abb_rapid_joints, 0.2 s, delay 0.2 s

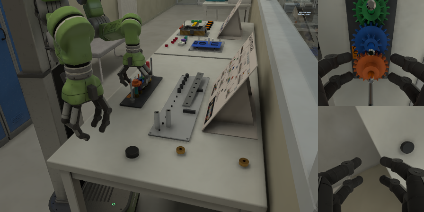R joints 59 -21 67 71 110 160 -2, 277 -518 170, 0 0 -100, 59 80 0, 30, tips 18 -23 146, 18 23 147, -18 23 147, -18 -23 146. L joints -46 -30 48 89 131 134 -14, 293 -29 72, 0 -2 -100, 98 -19 1, 59, tips 18 38 138, 18 -37 138, -18 -38 138, -18 38 138. Torso joints 827. Base. Camera 528 -1045 544, -12 86 -49, 99 12 -3
T_ROB_R: MoveAbsJ [58.5,-20.9,67.3,70.6,109.9,159.5,-2.3], vmax, fine, tool0;
T_ROB_R: g_MoveTo 29.8;
T_ROB_R: Set_thumb [18.5,-22.9,146.3];
T_ROB_R: Set_index [18.4,22.9,146.8];
T_ROB_R: Set_middle [-18.4,22.7,146.5];
T_ROB_R: Set_ring [-18.4,-22.7,146.5];
T_ROB_L: MoveAbsJ [-46.3,-30.0,48.2,88.7,130.8,134.3,-14.4], vmax, fine, tool0;
T_ROB_L: g_MoveTo 58.6;
T_ROB_L: Set_thumb [18.3,37.5,137.7];
T_ROB_L: Set_index [18.4,-37.1,137.8];
T_ROB_L: Set_middle [-18.4,-37.9,137.9];
T_ROB_L: Set_ring [-18.4,37.9,138.0];
Set_torso [827.3];
Set_base [0.0,0.0,0.0];

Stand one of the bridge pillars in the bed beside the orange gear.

T_ROB_R: MoveAbsJ [51.2,-21.2,63.0,74.0,112.5,156.7,20.1], vmax, fine, tool0;
T_ROB_R: g_MoveTo 29.9;
T_ROB_R: Set_thumb [18.5,-23.0,146.2];
T_ROB_R: Set_index [18.4,23.0,146.7];
T_ROB_R: Set_middle [-18.4,22.5,146.6];
T_ROB_R: Set_ring [-18.4,-22.8,146.4];
T_ROB_L: MoveAbsJ [-42.7,-33.3,55.3,91.0,121.7,146.6,-27.0], vmax, fine, tool0;
T_ROB_L: g_MoveTo 58.9;
T_ROB_L: Set_thumb [18.2,38.5,137.9];
T_ROB_L: Set_index [18.4,-37.6,138.0];
T_ROB_L: Set_middle [-18.4,-37.8,138.0];
T_ROB_L: Set_ring [-18.4,38.0,137.9];
Set_torso [830.7];
Set_base [0.0,-0.1,0.0];
